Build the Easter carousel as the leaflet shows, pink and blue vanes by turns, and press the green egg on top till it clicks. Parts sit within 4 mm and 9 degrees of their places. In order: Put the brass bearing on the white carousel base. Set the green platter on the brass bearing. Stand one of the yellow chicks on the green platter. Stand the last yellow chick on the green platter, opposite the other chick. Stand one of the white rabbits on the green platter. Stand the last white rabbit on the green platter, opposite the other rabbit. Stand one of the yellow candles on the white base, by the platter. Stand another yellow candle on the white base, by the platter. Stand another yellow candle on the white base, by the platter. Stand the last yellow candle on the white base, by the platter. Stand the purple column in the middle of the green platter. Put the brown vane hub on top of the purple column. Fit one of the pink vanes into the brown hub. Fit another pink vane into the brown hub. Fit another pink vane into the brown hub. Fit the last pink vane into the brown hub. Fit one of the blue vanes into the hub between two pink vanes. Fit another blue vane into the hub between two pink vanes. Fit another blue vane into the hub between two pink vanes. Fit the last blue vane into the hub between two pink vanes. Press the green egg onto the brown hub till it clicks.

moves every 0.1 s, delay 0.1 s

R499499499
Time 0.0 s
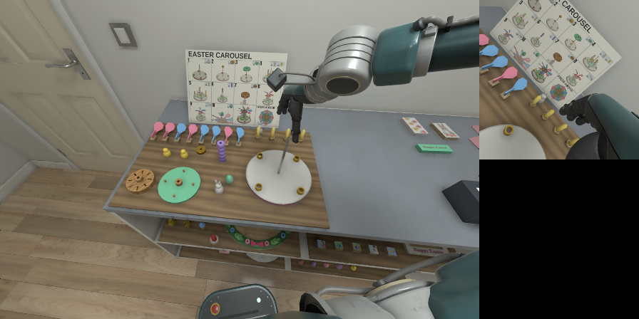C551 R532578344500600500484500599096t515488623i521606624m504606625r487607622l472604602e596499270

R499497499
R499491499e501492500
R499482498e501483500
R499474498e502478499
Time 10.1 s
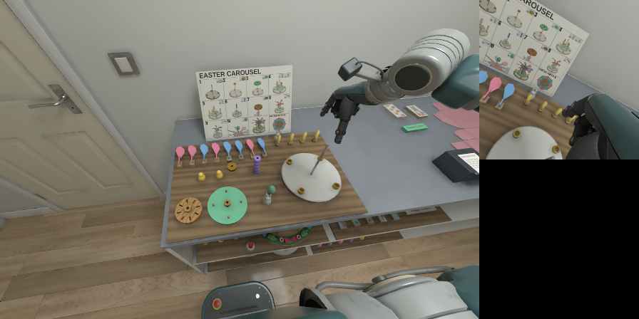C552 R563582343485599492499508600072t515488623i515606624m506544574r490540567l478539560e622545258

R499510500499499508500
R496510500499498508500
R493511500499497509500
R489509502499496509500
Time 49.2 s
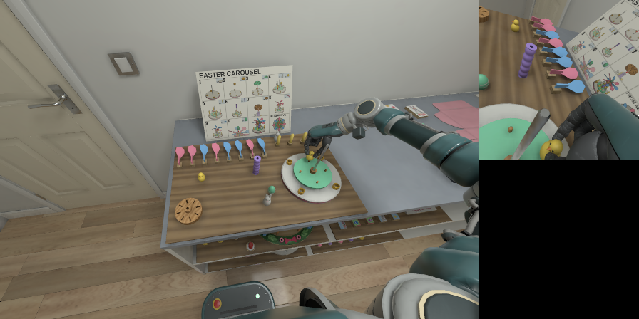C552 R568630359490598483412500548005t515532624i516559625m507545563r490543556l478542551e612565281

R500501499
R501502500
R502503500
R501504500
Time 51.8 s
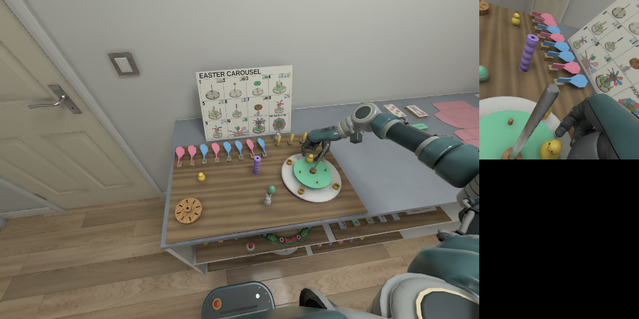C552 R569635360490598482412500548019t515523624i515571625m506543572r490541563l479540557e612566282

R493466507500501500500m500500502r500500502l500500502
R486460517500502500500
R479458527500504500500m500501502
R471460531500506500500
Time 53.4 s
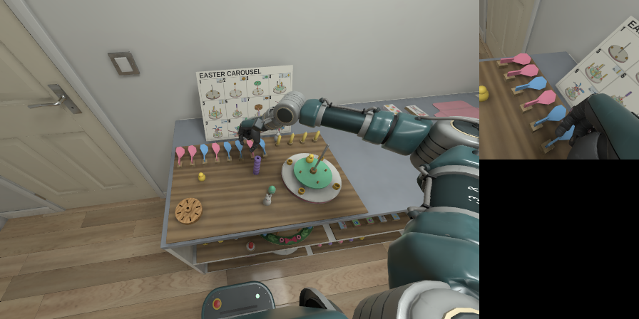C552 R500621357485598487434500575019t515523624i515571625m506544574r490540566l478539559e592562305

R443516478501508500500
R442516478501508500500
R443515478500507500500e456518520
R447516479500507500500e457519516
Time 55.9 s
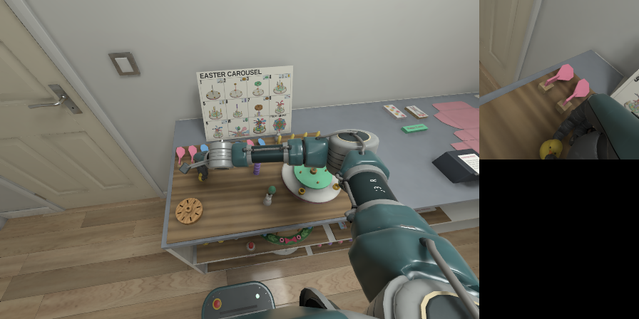C552 R463644344483598490448500586007t515530624i515561626m506544574r490540566l478539559e564580316

Rt500503499i500496499
Rt501507498i501492497m500500498r500500498l501500499
Rt501511496i502489495m500500497r500500497l501500497
R499495499i502490496m500500497r500500497
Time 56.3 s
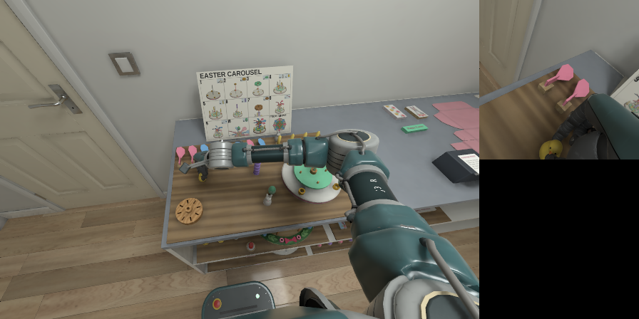C552 R463644344483598490448500586006t515531624i516559625m506544573r490540564l479540558e564580316

R499486499t501512497i502489497m500500497r500500497l500500497
R507475498500502500500m500500497r500500497
R521468496500507500500m500500497r500500497l500500498
R538468495500512500500m500500497r500500497l501501498e535483491
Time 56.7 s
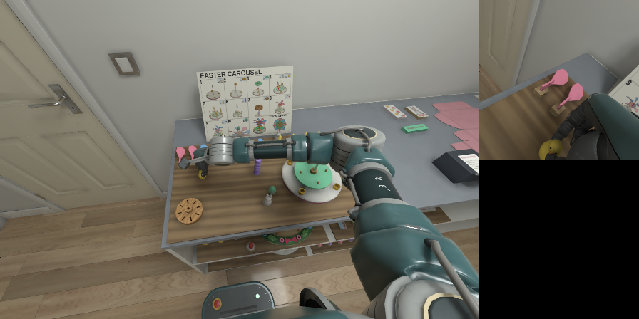C552 R467636343483598491452500588005t515531624i516559626m506544569r490540561l479540555e569576315

R552472494500516500500e543483485
R560476493500519500500m500500497r500501497l500501498e548486478
R562477493500520500500e547486474
R562477493499520500500t502512497m500500497l500501498e546485470
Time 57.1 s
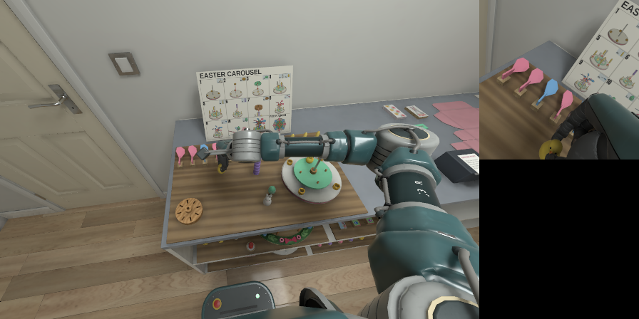C552 R490625342480598496476499597005t515531624i516559626m507544566r490541557l479541552e588570307

R563477493499520499500m500500497r499501499l500501499e546484466
R563476493500520499500e543482463
R563477492500520499500
R563477492499520499500m500501499r500502499
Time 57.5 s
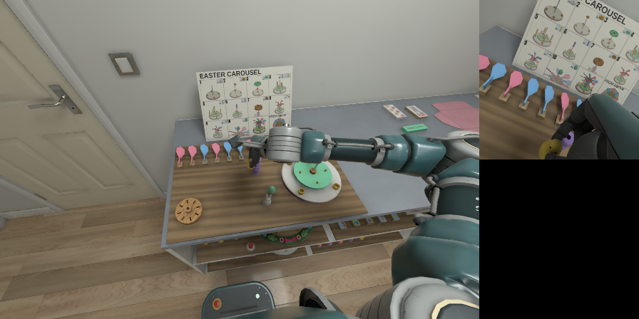C552 R516615339480598501504499600005t515532624i516559626m507544563r490542556l478542551e605563292

R563476493499520500500
R562476493500520500500
R562477493500520499500
R563477493500520499500
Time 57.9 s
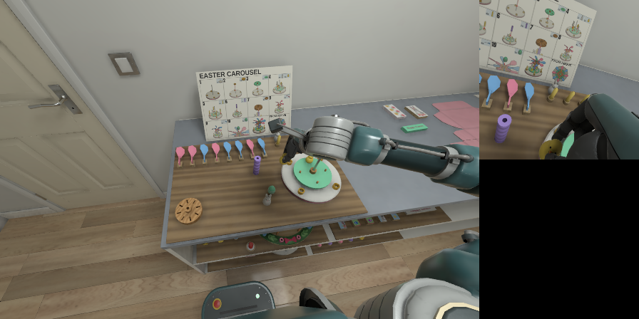C552 R542605337481598507532500595006t515532624i516559626m507545562r490543556l478542551e618557272

R563479493500520499500
R557494493499518500500
R547519495499515500500
R532543497500510499500
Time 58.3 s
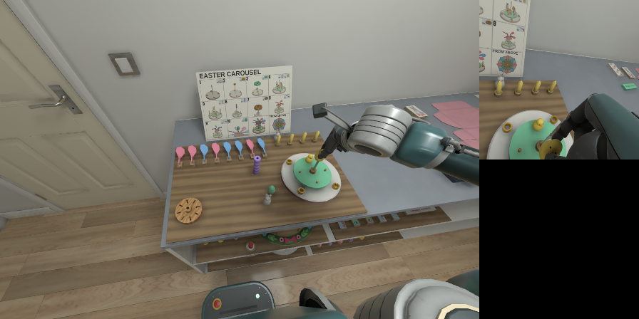C552 R566604336483598511555501583006t515532624i516559626m507545562r490543556l478542551e623554255

R515559498500505499500
R503559498
R499549499
R498531498
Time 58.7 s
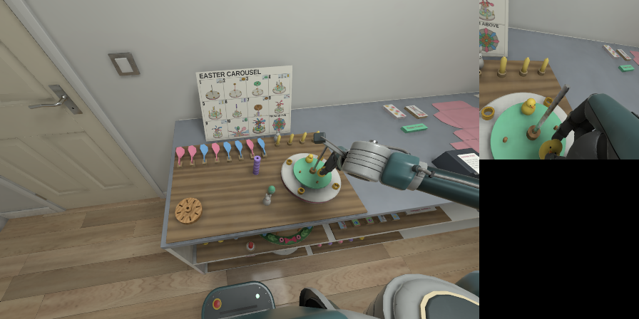C552 R570627335484598511559501581006t515532624i516559626m507545562r490543556l478542551e623556256

R499513498
hold
R499499499
hold
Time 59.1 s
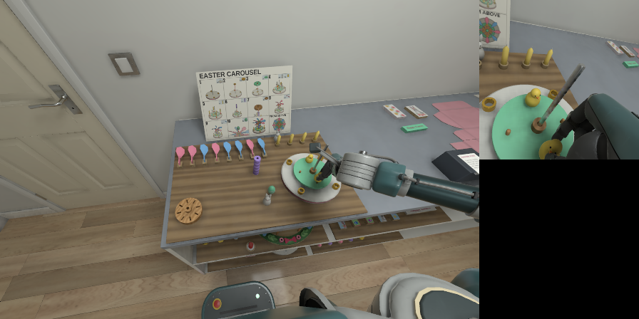C552 R570630335484598511559500581006t515532624i516559626m507545562r490543556l478542551e623557257

R499500499
R501502498
R503503498
R503504498
R501504498
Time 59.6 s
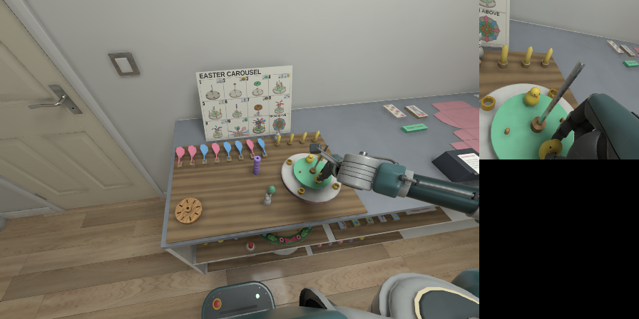C552 R571631335484598511559500581006t515532624i516559626m507545562r490543556l478542551e623557256

R500505499
R499505499
R499505499
R499505499
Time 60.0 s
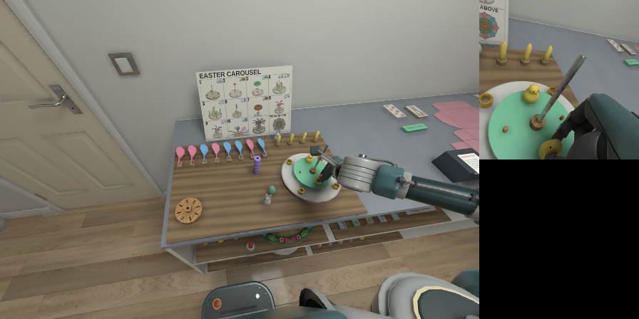C552 R572633335484598511559500581006t515532624i516559626m507545562r490543556l478542551e623557256

R499503499
hold
Rt503511497
R499500499
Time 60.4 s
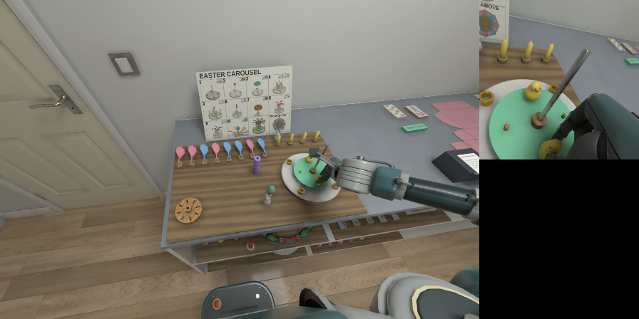C552 R572635335484598511559500581006t515532624i516559626m507545562r490543556l478542551e622557257

hold
hold
Rt501506498i501494498
Rt500501500i500499500
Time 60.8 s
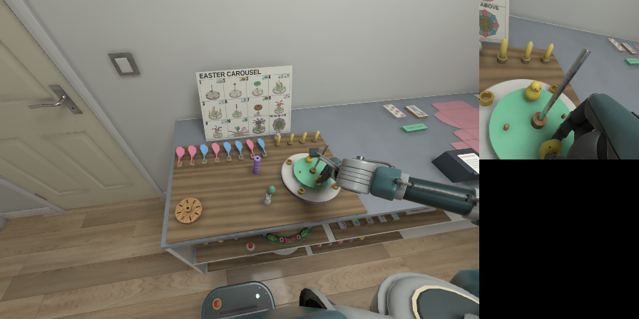C552 R572635335484598511559500581006t516531624i516559626m507545562r490543556l478542551e622557257

Rt500499500i500501500
Rt500499500i500502500
Rt500498500i500502500
Rt500498500i499503500
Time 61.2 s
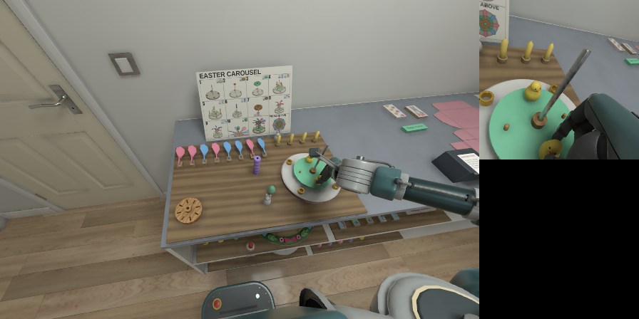C552 R572635335484598511559500581009t516529625i516561626m507545562r490543556l478542551e622557257

Rt500492500i499509500m500500502r500499502l500499501
Ri499509500m500499507r500497506l501498505
Rt499496500m500499505r500499504l500499503
Rm500499508r500499506l501498503
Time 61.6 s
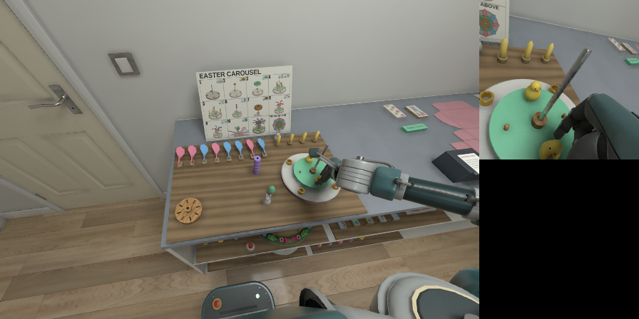C552 R572635335484598511559500581020t516522625i515570626m507544567r490541560l479540554e622557257

Rr500499505l501498503
Rt500501500m500500505
R499495499r500500502l500500502
R499485499r500500501
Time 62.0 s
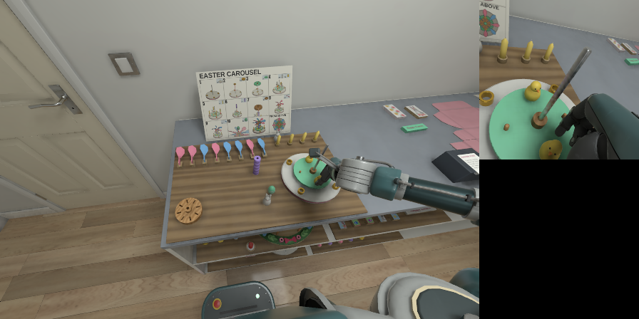C552 R572635335484598511559500581020t515523625i515571626m507544573r490540565l479538558e623557257

R502475494501497500500l500501501
R509472483501490500500e507484459
R516475470500481501500l500500501e506478436
R519482458500471503500l500500501e499472421
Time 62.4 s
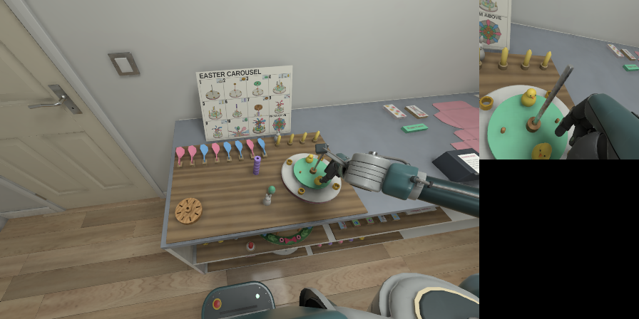C552 R574625330483598510551500586020t515523625i515571626m507544574r490540566l479539559e625551241

R506489460501465503500e494472436
R479496475502462503500
R454502493501462503500
R442506505499465503500
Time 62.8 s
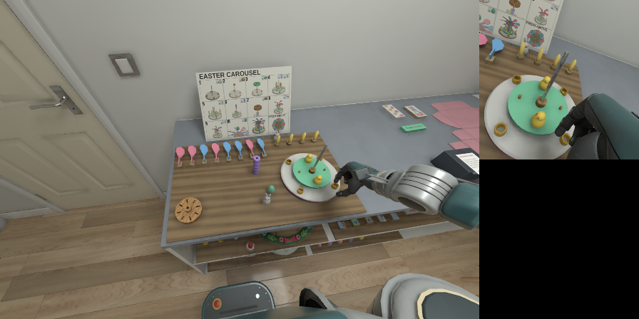C552 R572622318477597501504499600020t515523625i515571626m507544574r490540566l479539560e623544230

R438508508499467502500
R437508508499468502500
R437507506499468502500
R437507506499468503500
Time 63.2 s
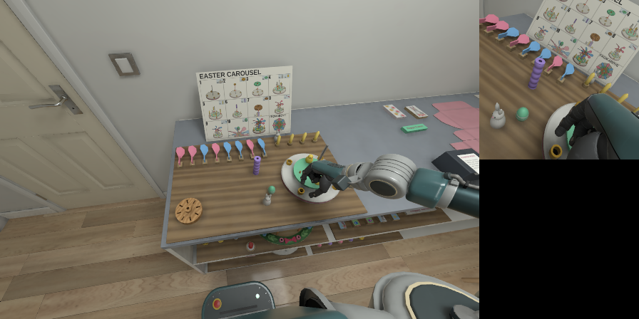C552 R550624319476597490463500593020t515523625i515571626m507544574r490540566l479539560e624550245

R446509505499472502500
R462514503499481501500
R479514501500490501500
R491508498500496501500
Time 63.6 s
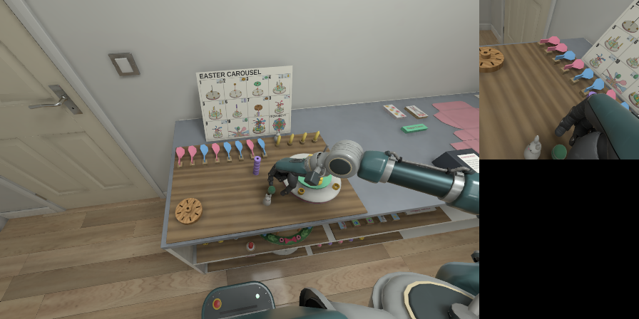C552 R529629321480596479430501572020t515523625i515571626m507544574r490540566l479539560e620563266

hold
hold
hold
hold
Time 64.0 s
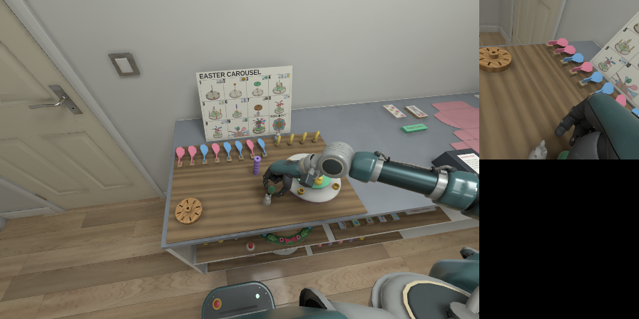C552 R527631321479595478428500569020t515523625i515571626m507544574r490540566l479539560e619564268

hold
R500500500
hold
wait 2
R493512495
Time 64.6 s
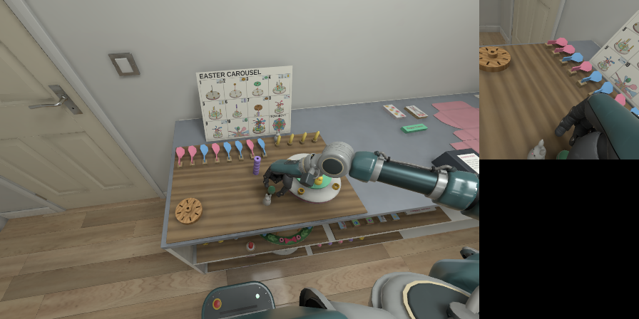C552 R527631321479595478428500569020t515523625i515571626m507544574r490540566l479539560e619564268

R488524493e496507509
R490530494
R496527497501500499500
R499518497
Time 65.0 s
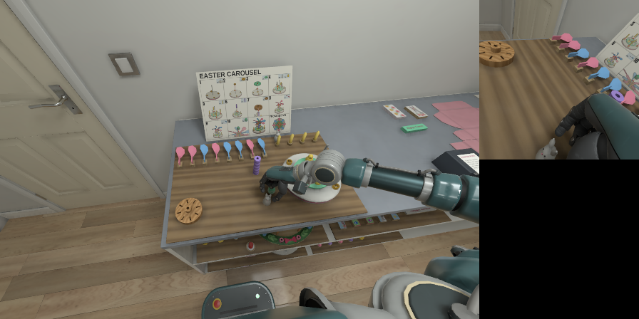C552 R524640320480595478428500569020t515523625i515571626m507544574r490540566l479539560e617568272

hold
hold
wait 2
Rt500504500i500495500
Rt500506500i500492500
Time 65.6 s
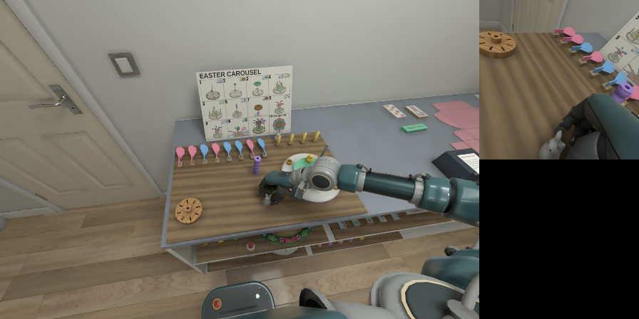C552 R524643319480596479428500569019t515523625i515571626m507544574r490540566l479539560e617568272

Rt500506500i500492500
R498499499t500505499i501492499
Rt500505500i501492500
Ri501493500
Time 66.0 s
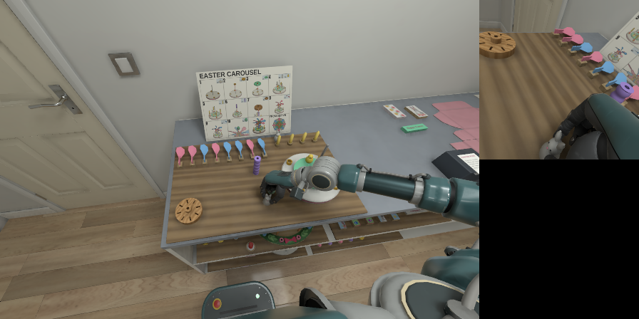C552 R524643320480596479428500569008t515530624i516561626m507544574r490540566l479539560e616569272

Rt500502499i500496498
Rt501507497i501493496m500500498r500500498l500500498
Rt501512496i502490496m500500497r500500497l501500497
Rm500500497r500500497
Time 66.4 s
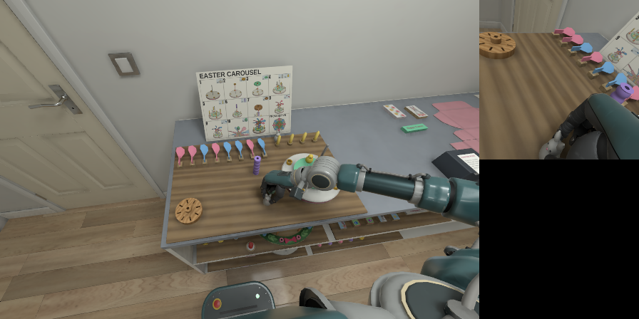C552 R524643320480596479428500569006t515530624i516559625m507544573r490540565l478539558e616569272

R499498498m500500497r500500497l501501497
R499490498m500500497r500500497
R502481499m500500497r500500497l500500498
R516476498m500500497r500500497l500500498
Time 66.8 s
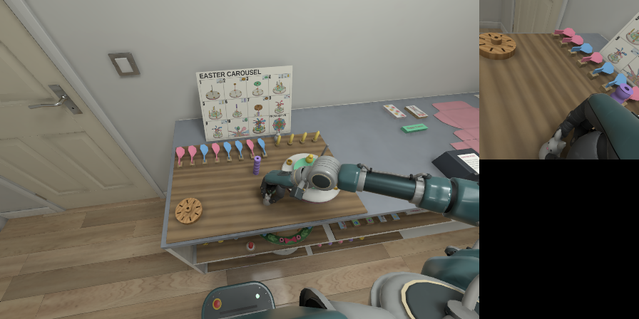C552 R524642319480596479428500569005t515531624i516559625m507544569r490540561l479540555e617568272

R534475497
R551482495t502510497m500500497r500501497l500501498
R562489495
R567493495m500500497l500501498
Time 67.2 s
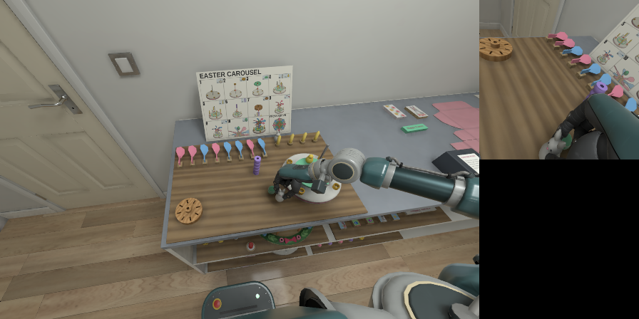C552 R537633319480596479428500569005t515531624i516559625m507544566r490540558l479540553e622559261

R568493496i501490496m500501498r499501499
R567492498
R564492503
R553490522r500502499l500501500
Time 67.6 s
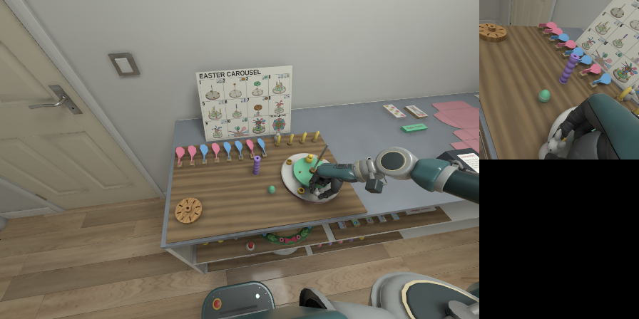C552 R565630318480596479428500569006t516531624i516559625m507545563r490541556l478541551e624550245

R539490542
R520490558
R505492562
R497502549500500500500
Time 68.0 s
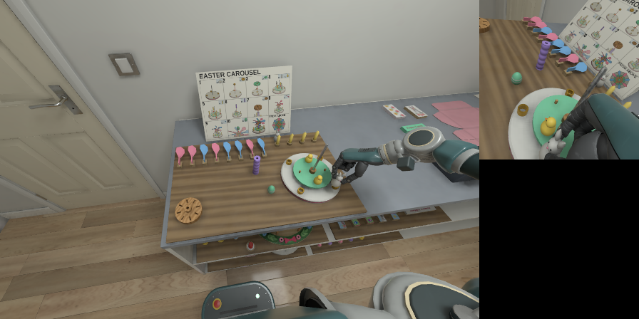C552 R583625336480596479428500569006t516531624i516559625m507545563r490543556l478542551e622556257

R496512531
R498511513
R498504503
hold
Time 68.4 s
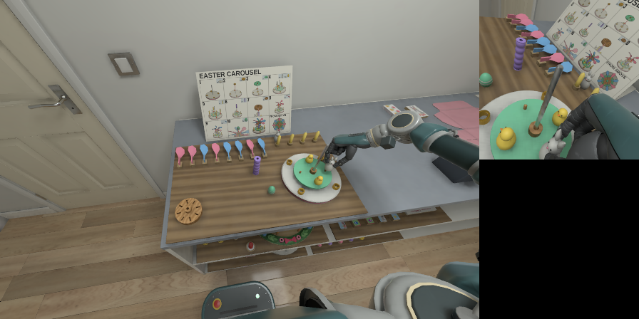C552 R583629347479595479428500569006t516531624i516559625m507545563r490543556l478542551e620561265

R498500499
hold
R499502500
R498503501
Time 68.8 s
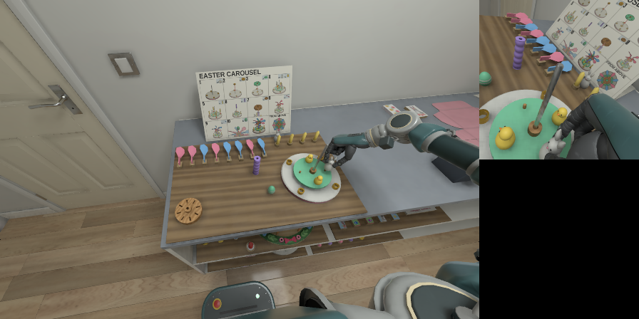C552 R582629348480596479428500569006t516531624i516559625m507545563r490543556l478542551e620561265

R498504502e498501507
R498504501e498500507
R499504500
R499505498
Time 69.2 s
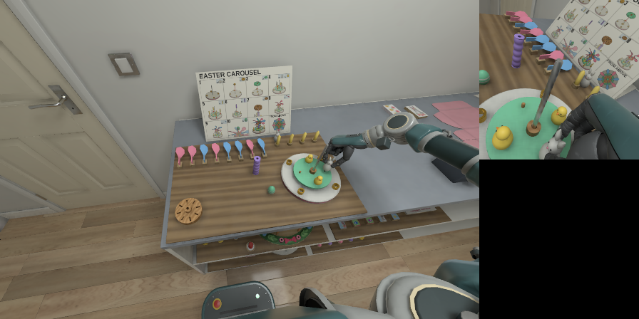C552 R582631349480596479428500569006t516531624i516559625m507545563r490543556l478542551e619561267

R499505498
R499505499
R499505499
R499503499
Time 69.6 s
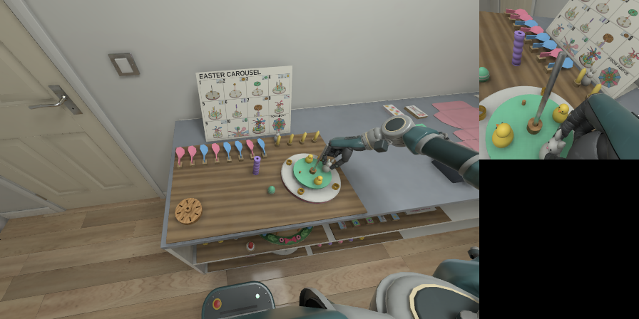C552 R582633349480596479428500569006t516531624i516559625m507545563r490543556l478542551e619562267

hold
hold
hold
Ri501491497
Rt500505499i500496499
